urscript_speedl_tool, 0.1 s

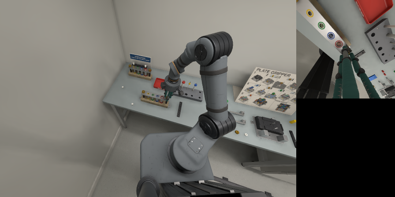R 150 706 459, -1 100 0, 24 0 97, 28. Camera 825, 0 84 54, 100 0 0

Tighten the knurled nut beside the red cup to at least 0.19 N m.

speedl(in_tool([0.003, -0.003, 0.004, 0.00, 0.02, -2.06]), a=5)
rq_move(199)
